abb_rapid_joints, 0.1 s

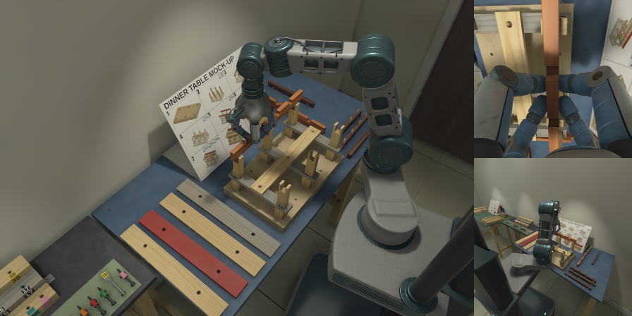R joints 64 -78 17 90 -5 77 76, 497 -52 1034, -6 0 -100, 53 -84 -4, 20, tips 0 -19 155, 19 0 155, 0 20 156, -18 0 155. Torso joints 587. Base. Camera 162 686 1881, 30 -57 -76, -88 -47 0
MoveAbsJ [64.3,-77.7,16.5,89.7,-4.7,77.2,75.5], vmax, fine, tool0;
g_MoveTo 20.3;
Set_thumb [0.0,-19.2,154.9];
Set_index [19.3,0.0,155.4];
Set_middle [0.0,20.1,155.7];
Set_ring [-18.4,0.0,155.3];
Set_torso [587.5];
Set_base [0.0,0.0,0.0];

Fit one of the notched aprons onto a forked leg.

MoveAbsJ [64.5,-78.1,16.9,90.4,-4.0,76.1,75.0], vmax, fine, tool0;
g_MoveTo 5.7;
Set_thumb [0.0,-9.7,150.4];
Set_index [1.6,0.0,145.9];
Set_middle [0.0,0.9,144.8];
Set_ring [-0.6,0.0,145.7];
